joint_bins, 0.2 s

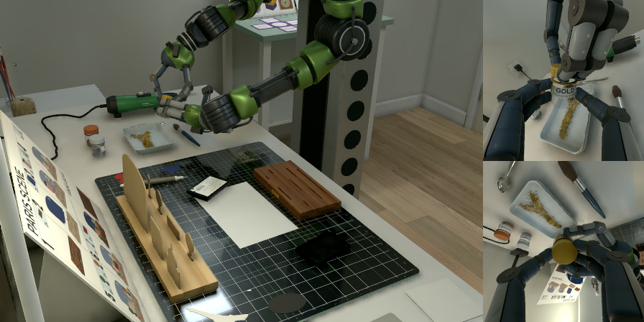R joints -40 -28 117 -50 -51 -73, 388 -42 123, 45 42 -79, -80 58 -15, 28, tips 0 -23 144, 12 22 146, -12 22 146. L joints -5 -12 82 63 -80 -47, 403 -21 92, 48 -87 -9, -70 -32 -64, 28, tips 0 23 144, 12 -22 146, -12 -23 146. Torso joints 702. Base. Camera 817 1213 634, -40 -78 -47, -89 46 0

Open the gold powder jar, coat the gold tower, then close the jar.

130 135 130 152 88 163 26 128 128 128 128 128 128 128 128 128 128 128 128 128 128 128 27 128 128 128 128 128 128 128 128 128 128 128 128 128
